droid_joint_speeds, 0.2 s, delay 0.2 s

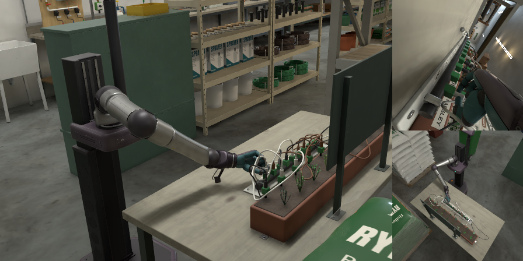R joints 19 89 51 94 -41 -38 -119, 639 289 68, 96 13 -25, -14 99 1, 0, tips 14 37 106, 18 58 108, 7 45 63, -10 43 56, -22 42 51. Torso joints 734. Base. Camera 1402 -945 845, -63 68 -38, 75 66 -6

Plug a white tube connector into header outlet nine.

[0.01, -0.05, 0.01, 0.03, 0.03, 0.00, 0.00, 1.00, -0.001, -0.011, 0.005, -0.003, 0.010, 0.006, 0.000, -0.003, 0.009, 0.000, -0.003, 0.006, 0.000, 0.000, 0.000, 0.000, 0.000, 0.000, 0.00]
